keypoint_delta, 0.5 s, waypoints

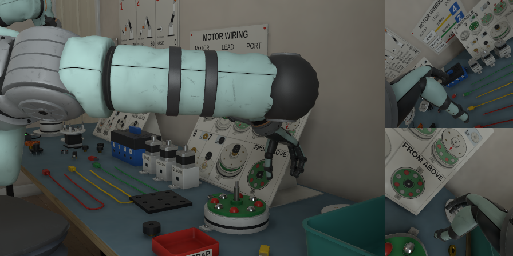R 198 242 890, -1 100 0, 91 1 40, 53, tips 12 7 105, 20 72 106, 5 72 105. L -337 31 1175, 0 100 0, -64 0 -76, 81, tips 13 10 103, 18 -89 104, 3 -90 105. Base. Camera 339, 0 16 99, 100 0 0

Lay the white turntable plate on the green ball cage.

R609507488501502495505500508t500499500i500500500m500500500 L500500500500501500500501500 B500500500
